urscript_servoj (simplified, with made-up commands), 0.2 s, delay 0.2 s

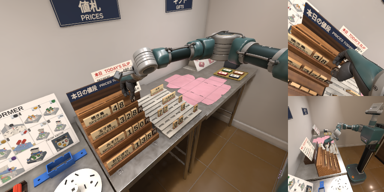R joints 93 23 -91 95 51 -77 76, 625 38 192, 11 0 -99, 99 2 11, 22, tips 15 28 124, 23 65 126, 7 65 126, -10 41 64, -21 39 59. Torso joints 691. Base. Camera 152 292 519, 68 -49 -54, -63 -77 -9
servoj([1.6164, 0.3939, -1.5862, 1.6596, 0.8836, -1.3490, 1.3283])
rq_move(197)
set_thumb([0.015, 0.028, 0.124])
set_index([0.023, 0.065, 0.126])
set_middle([0.007, 0.065, 0.126])
set_ring([-0.010, 0.041, 0.064])
set_little([-0.021, 0.039, 0.059])
set_torso([0.691])
set_base([0.000, 0.000, 0.0000])

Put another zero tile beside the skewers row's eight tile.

servoj([1.5466, 0.6087, -1.6317, 1.9586, 0.7670, -1.3747, 1.4402])
rq_move(196)
set_middle([0.007, 0.066, 0.126])
set_ring([-0.010, 0.040, 0.065])
set_base([0.000, 0.000, -0.0005])
